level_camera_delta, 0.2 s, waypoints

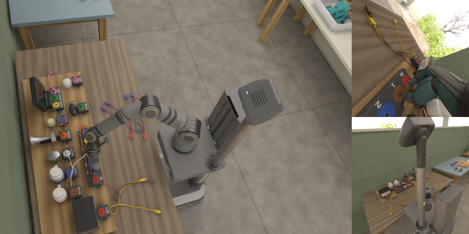R -158 1486 461, -19 98 -9, 32 -2 -95, 3, tips 10 28 104, 13 49 105, 6 38 52. Base. Camera 1556, 15 87 47, 98 -17 0

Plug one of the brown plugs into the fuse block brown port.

R500506503494500498497t506529486i506471484m500499501 B500500500
